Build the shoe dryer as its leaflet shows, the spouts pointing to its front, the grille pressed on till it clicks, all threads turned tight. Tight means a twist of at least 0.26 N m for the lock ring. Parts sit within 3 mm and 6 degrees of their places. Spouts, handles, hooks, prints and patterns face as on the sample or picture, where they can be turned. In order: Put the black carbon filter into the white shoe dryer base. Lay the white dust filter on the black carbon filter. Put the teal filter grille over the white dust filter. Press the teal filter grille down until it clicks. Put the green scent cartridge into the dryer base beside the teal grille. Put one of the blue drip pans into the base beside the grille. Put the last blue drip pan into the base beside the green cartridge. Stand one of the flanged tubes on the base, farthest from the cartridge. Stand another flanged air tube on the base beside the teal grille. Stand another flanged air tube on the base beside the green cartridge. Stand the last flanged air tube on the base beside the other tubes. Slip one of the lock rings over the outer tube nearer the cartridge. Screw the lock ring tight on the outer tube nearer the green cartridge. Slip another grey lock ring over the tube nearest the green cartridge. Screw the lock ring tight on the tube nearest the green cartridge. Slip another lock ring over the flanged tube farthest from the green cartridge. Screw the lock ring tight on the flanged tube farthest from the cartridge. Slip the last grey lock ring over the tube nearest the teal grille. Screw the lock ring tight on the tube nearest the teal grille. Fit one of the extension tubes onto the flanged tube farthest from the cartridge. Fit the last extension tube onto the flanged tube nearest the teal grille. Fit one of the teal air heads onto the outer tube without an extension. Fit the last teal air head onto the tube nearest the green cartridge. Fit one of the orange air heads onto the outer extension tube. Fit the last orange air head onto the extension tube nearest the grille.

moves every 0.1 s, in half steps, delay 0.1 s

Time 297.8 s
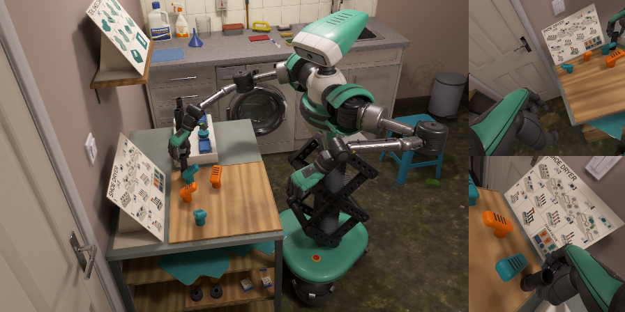C536 R424754603500600500420500440027t515520625i521564625m503560626r488562622l473571610e496702684 L541721502494598519596500528029t515484625i515423626m507456574r490459566l479461559e649682517

R500496500t501512498i500496499m501498498l500490500
R500478500i500495499
R501452502t500510498i500493498m500494498r500498500l500496499
R502428503500502500500
R505412504
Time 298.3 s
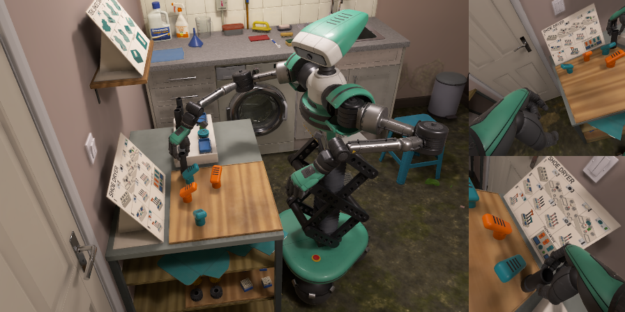C536 R424750603500600500420499440025t515523625i521564626m504561626r488556622l472558609e496700685 L541721502494598519596500528029t515484625i515423626m507456574r490459566l479461559e649682517

R509398506500502500500e496456511
R514394512500502500500e496452515
R519392519500504500500e499452523
R523396525
R529400536
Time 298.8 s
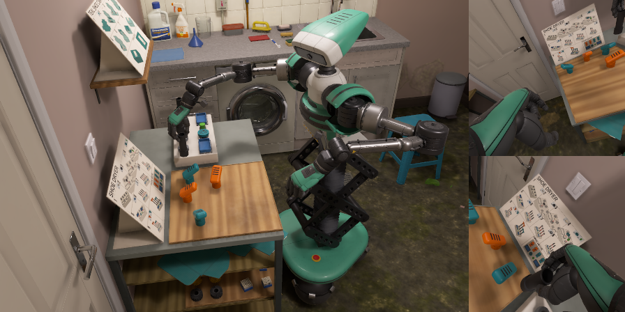C536 R427725605499600500419499442025t515522625i522563625m504560626r488555622l472557609e495690689 L541721502494598519596500528029t515484625i515423626m507456574r490459566l479461559e649682517

R533406545500502497500
R535418561500504497500
R532430573
R524444589500502500500
R511458599500502500500e529486570
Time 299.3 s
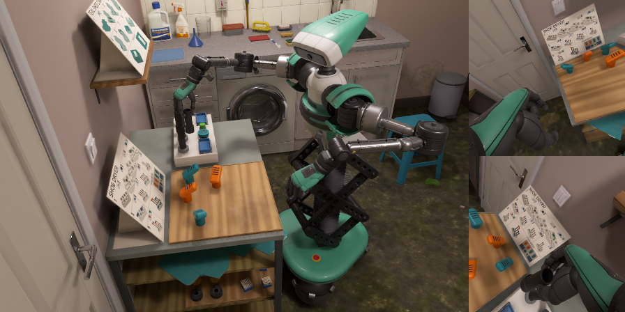C536 R435702618500600500417500444025t515522625i522563625m504560626r488555622l472557609e498682700 L541721502494598519596500528029t515484625i515423626m507456574r490459566l479461559e649682517

R490474604502504499500
R472488603
R454498596500502500500
R440508587500502500500
R432516570500504500500
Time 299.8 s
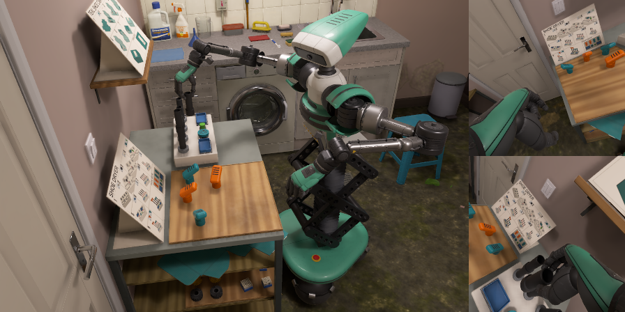C536 R430696646499600500416499446025t515522625i522563625m504560626r488555622l472557609e505682715 L541721502494598519596500528029t515484625i515423626m507456574r490459566l479461559e649683517

R435524553
R453534530
R475538513
R491526504
hold
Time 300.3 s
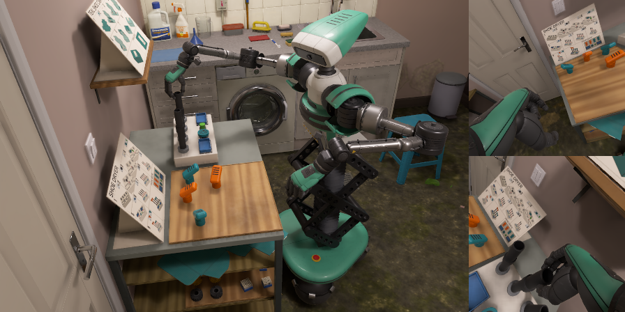C536 R418704656500600500415500447025t515522625i522563625m504560626r488555622l472557609e504684713 L541721502494598519596500528029t515484625i515423626m507456574r490459566l479461559e649683517

hold
hold
hold
Rt501511498
R500500500t502521495i499489497m500493497
Rt504534488i499482493m501489494
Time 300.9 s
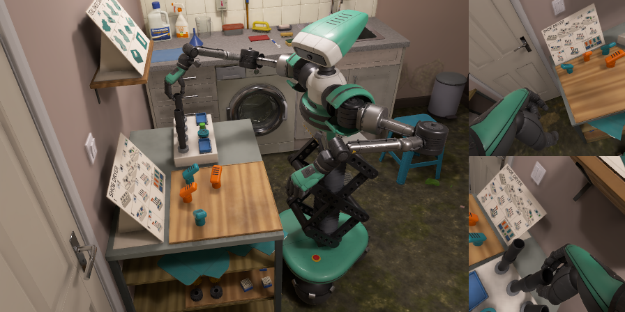C536 R418704656499600500415499447024t515522625i522563625m504560626r488555622l472557609e504684713 L541721502494598519596500528029t515484625i515423626m507456574r490459566l479461559e649682517

R502502499t505542482i498477490m501486493
Ri498476490
R500500500t504541482i499475490m501485493r500499500l500499500
hold
Rt501540483i504473489
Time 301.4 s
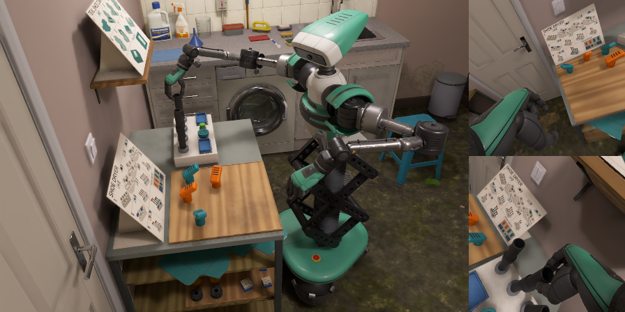C536 R418705656500600500415499447022t519525624i515564625m503560626r488555622l472557609e504685713 L541721502494598519596500528029t515484625i515423626m507456574r490459566l479461559e649682517

R500500500497500500500
R496504501494500499500t498540483
R494508502494502499500
R496508501
R500508500
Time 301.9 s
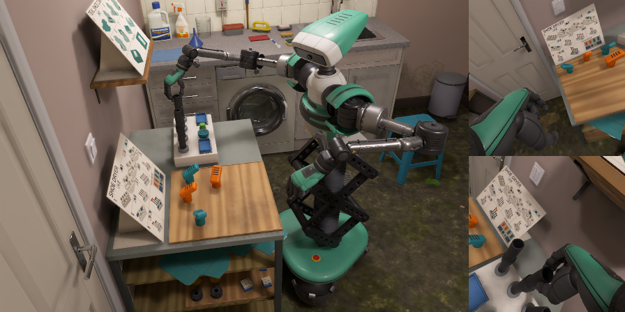C536 R417706656500600497415498448022t516525624i519564626m504560626r488554622l472556609e504685713 L541721502494598519596500528029t515484625i515423626m507456574r490459566l479461559e649682517

R502510499
R502512499
R500514500e504498505
R498514501
R500516503
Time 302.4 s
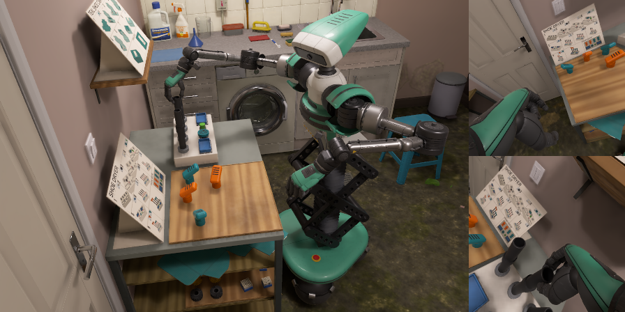C536 R417708655500600496415498448022t515525624i519564626m504561626r488554622l472556609e505686714 L541721502494598519596500528029t515484625i515423626m507456574r490459566l479461559e649682517

R500518503
R498518501
R498518501
R500520500t501539483m501483492
R501520502
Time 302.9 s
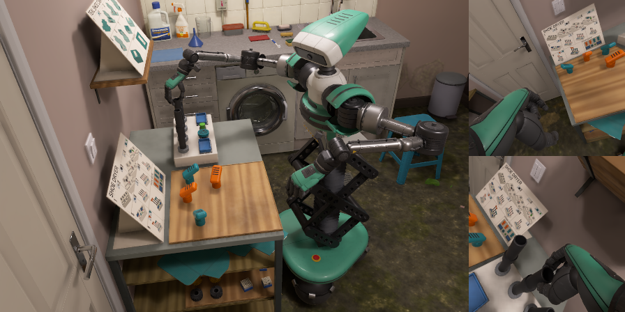C536 R417711655500600496415498448022t515525624i519564626m504561626r488554622l472556609e505687715 L541721502494598519596500528029t515484625i515423626m507456574r490459566l479461559e649682517

R500520503
R498518501
R500520500
R500524500
R500528503
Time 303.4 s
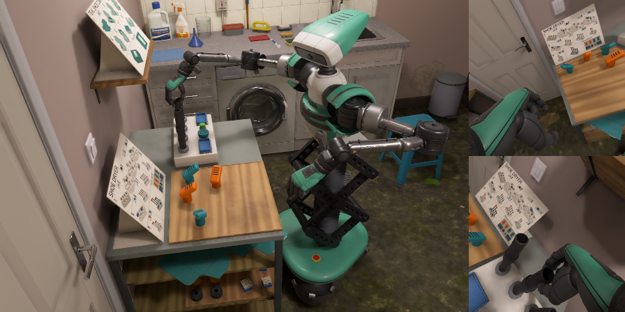C536 R417713655499600496415497448022t513525624i519564625m504561626r488554622l472556609e505687715 L541721502494598519596500528029t515484625i515423626m507456574r490459566l479461559e649682517

R497532502
R497536502t506541482i501476491m500485494
R498538501
R496504501500500500500
R496504501500500497500
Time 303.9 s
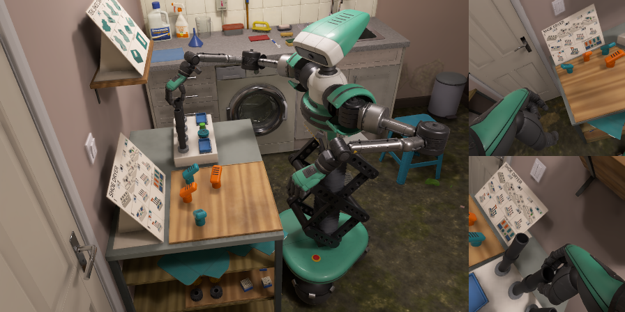C536 R417713655498600496415496448021t514526624i523564626m503561626r488554622l472556609e506688715 L542721502494598519596500528029t515484625i515423626m507456574r490459566l479461559e649682517

R496506501
hold
hold
hold
R500504503502498499500t505533488i497479493m502488495
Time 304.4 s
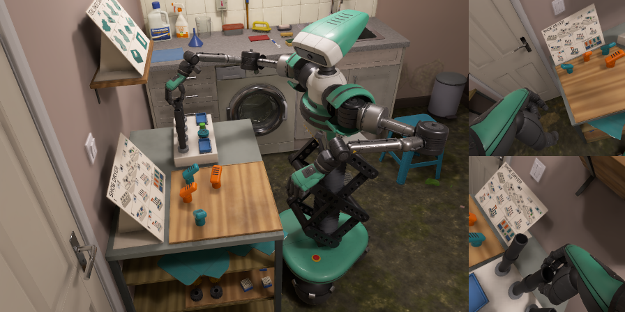C536 R417712655499600496415497448021t513526624i523564626m503561627r488554622l472556609e505688715 L541721502494598519596500528029t515484625i515423626m507456574r490459566l479461559e649682517

R500502503t502513497i499492498m501495498
Rt500499500i500501500m499500500
R500502500m499501500r500502500l500502500
Rt500499500i500502500m500502500r500503500l500503500
R500498500t500499500i500502500m500502500r500503500l500503500
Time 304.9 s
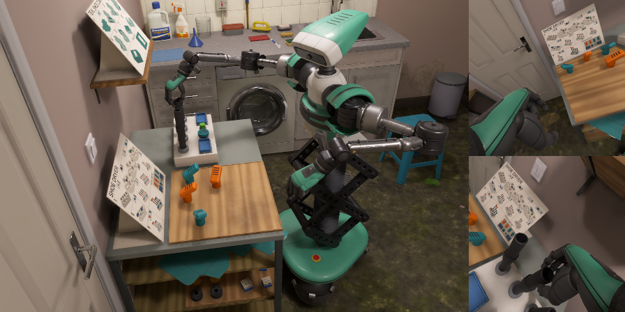C536 R417712656499600496415497447026t513523624i523566626m502562627r488555622l472557609e505687715 L541721502494598519596500528029t515484625i515423626m507456574r490459566l479461559e649682517

R500478500t500497499i500505499m500506499r500506500l500506500
R500456497500502500500t501498500i499503499m500506499r500508500l500508500
R504442482498514497500t501495500i499506499m501509499r500512500l498515501
R510444463495526496500t501491501i499510500m501512499r500514500l499515501
R514456442493534498500t501487500i499514500m501515499r500517500l500516500
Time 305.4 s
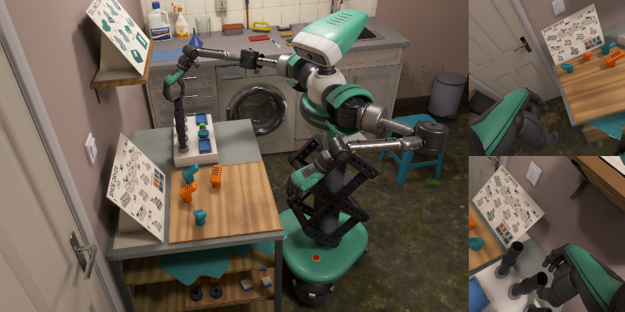C536 R417704653501600495412498453038t514519624i522572625m503572626r488567622l471571610e504685713 L541721502494598519596500528029t515484625i515423626m507456574r490459566l479461559e649682517

R517472433493538498500t501492500i499510500r500513500l502510500
R518480427492538496500r500510500e485484466
R519486424492538496500m500501500l501504500e484482462
R520490423492538499500r500502500
R522496422492538499500
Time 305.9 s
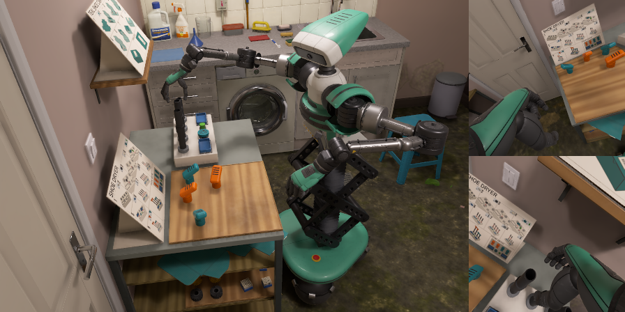C536 R422697635500599488401498484060t515509624i521584625m504585625r488585622l472586610e500680705 L541721502494598519596500528029t515484625i515423626m507456574r490459566l479461559e649682517

R520496423492538499500
R521504425492538499500
R521510425490540500500
R521514425491540502500
R521522427491538502500e491496437
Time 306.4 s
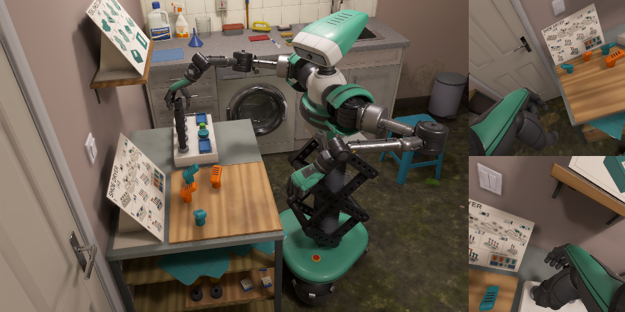C536 R427698615495598481402499519060t515509624i521584625m504584625r488585622l472587610e496679692 L541721502494598519596500528029t515484625i515423626m507456574r490459566l479461559e649682517

R519532431491538502500
R518542437492538503500
R517552443492538503500
R516562451492538503500
R513568461492538503500
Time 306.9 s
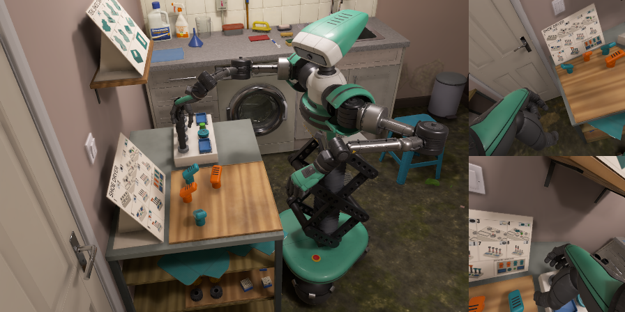C536 R431708599486596478414499551060t515509624i521584625m504584625r488585622l472587610e494681675 L541721502494598519596500528029t515484625i515423626m507456574r490459566l479461559e649682517

R512574469494538505500
R509576476492538506500e507530455
R509578481493538508500
R508578487495538506500
R507580490495538506500
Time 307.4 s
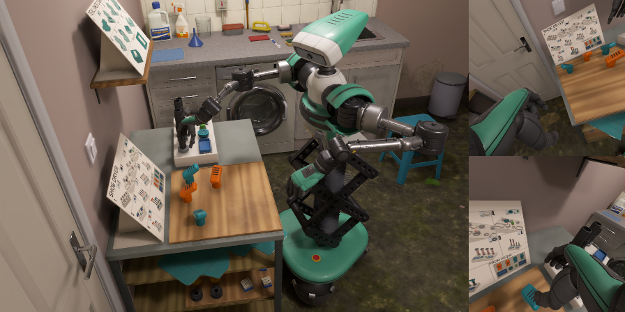C536 R433727592473594479436499577060t515509624i521584625m504584625r488585622l472587610e495689662 L541721502494598519596500528029t515484625i515423626m507456574r490459566l479461559e649682517

R504580492495538506500
R505580494496538508500
R506580495496538508500
R505576496498532507500
R502568499498524504500
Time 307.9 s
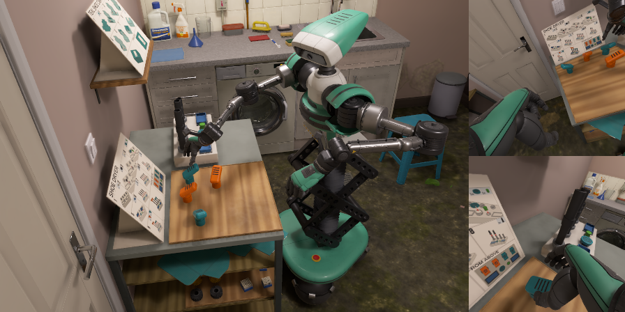C536 R434748590461591486465499594060t515509624i521584625m504584625r488585622l472587610e501699649 L541721502494598519596500528029t515484625i515423626m507456574r490459566l479461559e649682517

R502542499500514503500
hold
R501500502
R500498503
hold
